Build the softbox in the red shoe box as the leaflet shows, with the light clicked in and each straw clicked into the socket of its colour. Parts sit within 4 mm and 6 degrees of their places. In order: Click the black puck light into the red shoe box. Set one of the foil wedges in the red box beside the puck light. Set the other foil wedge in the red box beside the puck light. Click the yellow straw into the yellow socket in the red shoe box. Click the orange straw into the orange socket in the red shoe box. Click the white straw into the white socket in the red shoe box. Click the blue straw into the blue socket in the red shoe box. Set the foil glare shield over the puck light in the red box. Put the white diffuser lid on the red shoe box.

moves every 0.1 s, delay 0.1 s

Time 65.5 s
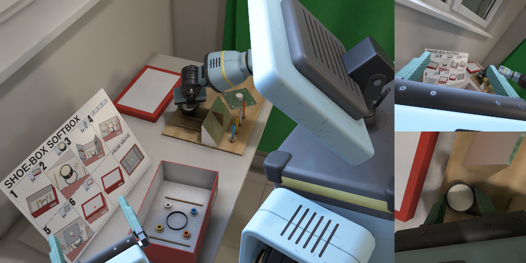C544 R489742545493590543598500517054e560661499 L455635344454506589586476546110e501705283

R500453491500495500500
R499451484500491500500
R498457476500486500500
R497470471500483499500e514472507
R497483469500482499500e511480504
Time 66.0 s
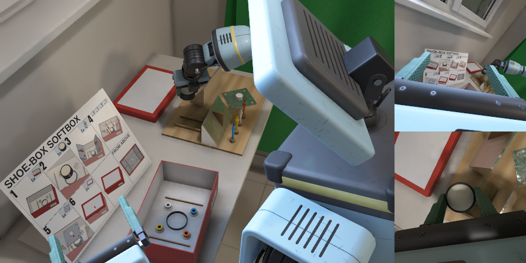C544 R489720535484590541593500537054e569643506 L455635344454506589586476546110e501705283

R497494468500481500500e509488504
R496498468500481500500
R497501468499481499500
R496499467499481500500
R497500467500481500500
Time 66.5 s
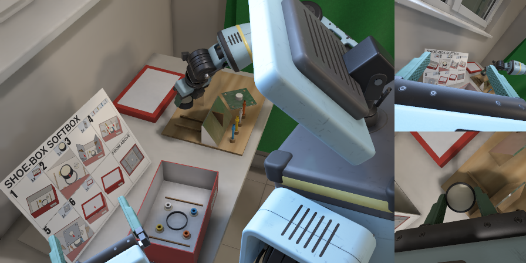C544 R487718517471590532574499568054e573638508 L455635344454506589586476546110e501705283

R497500468500481500500
R497500468500481500500
R498500467500481500500
R498500466500481500500e499496499
R497500467500481500500e498496498
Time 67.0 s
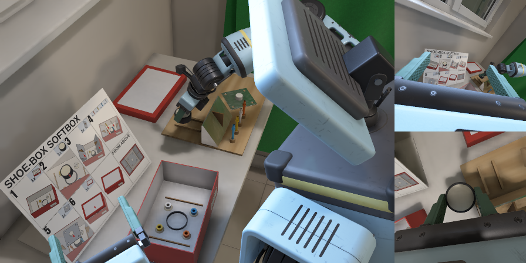C544 R485718499462590520545499589054e574637508 L455635344454506589586476546110e501705283

R497501467499481500500e497498498
R497499467499481500500
R499501466500481500500
R498499467500482500500
R499500467500482499500
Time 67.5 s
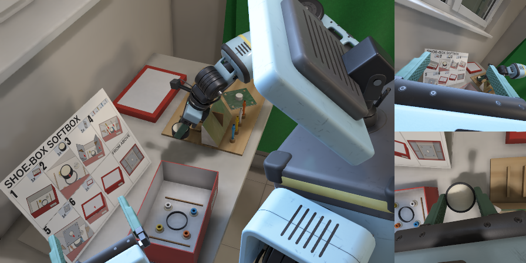C544 R484718481457590505511499599054e572637507 L455635344454506589586476546110e501705283

R499500466500481500500
R499501466500481500500
R499501468500481500500
R499500467499481500500e490501493
R499500466499481500500
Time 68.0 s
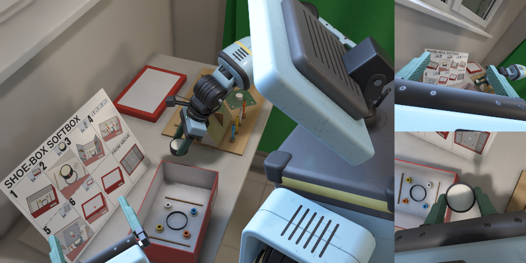C544 R483718462458590490475499597054e567638504 L455635344454506589586476546110e501705283

R499500467500481500500
R500501467500481500500
R500499467500481500500
R500500467500481500500
R499500468500481500500
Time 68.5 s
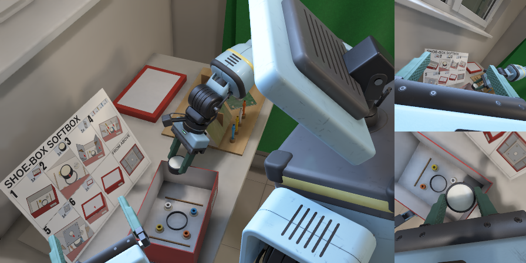C544 R483718444465590476442499581054e561641499 L455635344454506589586476546110e501705283

R500501468500482500500
R500505467500482500500
R500512468500482500500
R500523472500484500500
R500534478500487500500
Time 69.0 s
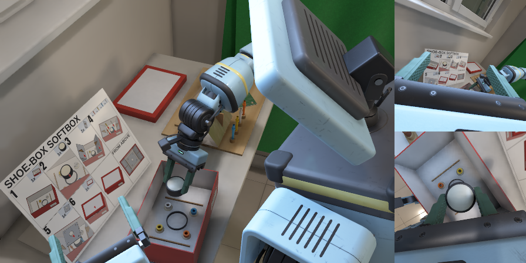C544 R483724427475590465418499557054e553648492 L455635344454506589586476546110e501705283

R500541486500491500500e488526487
R500542493500495500500
R500534497
R500524499
R500512500
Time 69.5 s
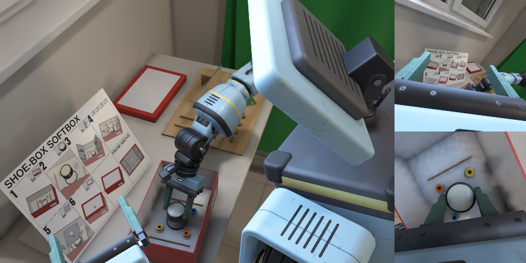C544 R483743423478590463413499549054e549661487 L455635344454506589586476546110e501705283

R500504500500500500500
hold
R501500500
hold
R501501501499500500500
R501501500
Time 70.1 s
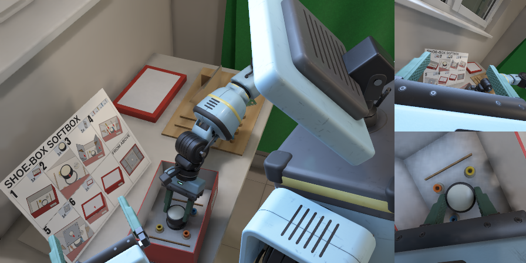C544 R483744423478590463413499549054e549662487 L455635344454506589586476546110e501705283

R501503500499500499500
R501505499
R500506499
R500506500
R500506501
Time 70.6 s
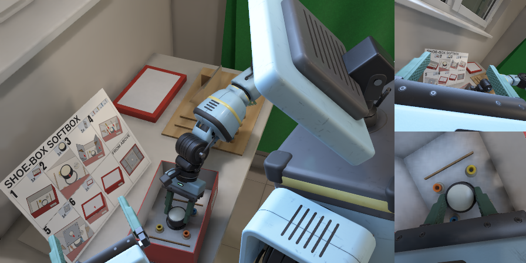C544 R483747422479590462413501549054e549664487 L455635344454506589586476546110e501705283

R500505500
R500505500
R500506500
R500506500
R500507500
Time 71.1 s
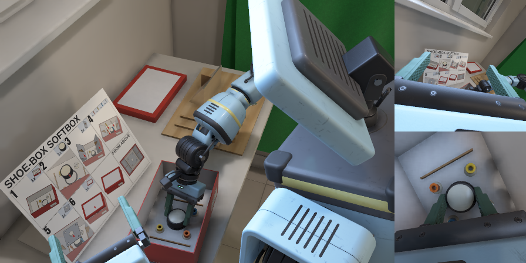C544 R483749423479590462413500549054e549666487 L455635344454506589586476546110e501705283

R501510500
R501512500
R501514500
R501516500
R499501500500500500500
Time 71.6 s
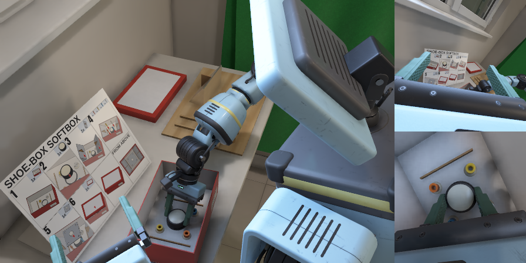C544 R483749423478590461413500549054e549666487 L455635344454506589586476546110e501705283

R500501500
L499499500
hold
hold
hold
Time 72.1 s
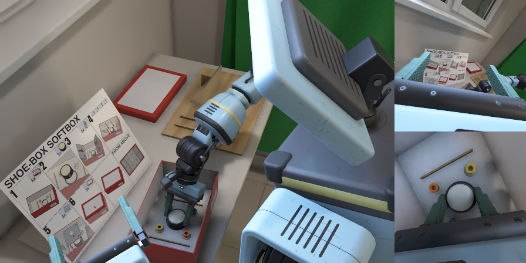C544 R483749423478590461413500549054e549666487 L455635344454506589586476546110e501705283

R500501500500500499516
R501501500
hold
R500500500501500500500
R500500500
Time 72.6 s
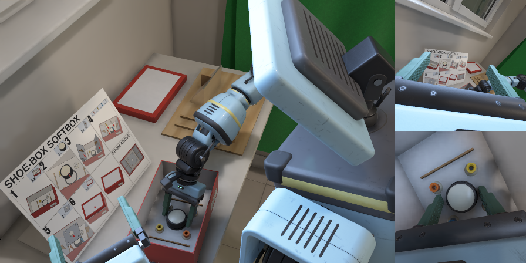C544 R483750423479590461413501549070e549666487 L455635344454506589586476546110e501705283

R500492500
R501480502
R502466506500501500500
R504457511499503500497
R507455520499508502500
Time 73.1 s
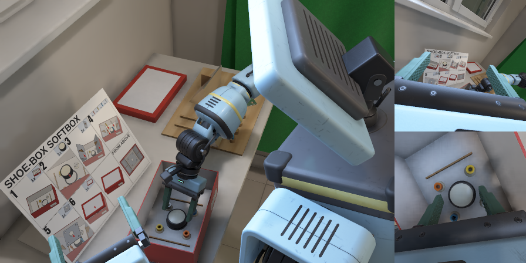C544 R484739424478590462414500550070e552657491 L455635344454506589586476546110e501705283

R511460530499512503496e526466527
R513470538499515503500
R514483542498517503496
R515493543498518504500
R514497543499518504496
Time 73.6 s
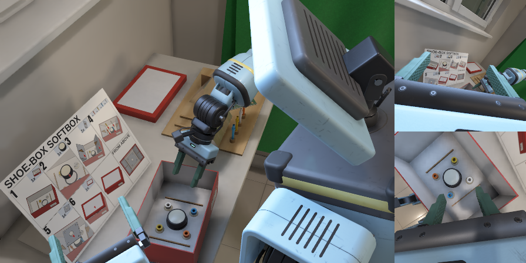C544 R490723443463587468430497571059e569645506 L455635344454506589586476546110e501705283

R514499543499518504500
R514500543499518504496e536500518
R515500543498518504500e537502516
R514499543498518505496e538506514
R515500544499518504500e538509512
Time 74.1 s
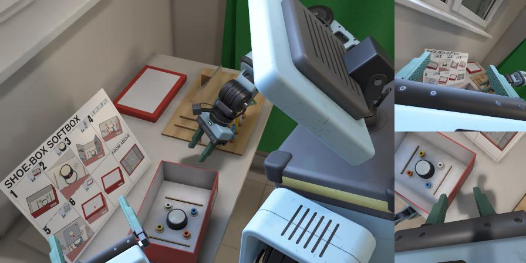C544 R499722467447583481459495591046e590646516 L455635344454506589586476546110e501705283

R515499544499519504496e538509510
R515499545499519504500e537509508
R516499544499518504497e536508506
R516499544499518504500e534508504
R515499544499518505496e532508502
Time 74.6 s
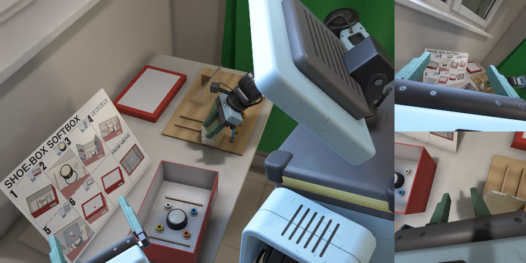C544 R507721491438578500493495600040e609651520 L455635344454506589586476546110e501705283

R516499545498519505500e530508500
R516498545499519504497e526507499
R516500542499517504500e524505499
R514502538499515504500
R510506527499511502500
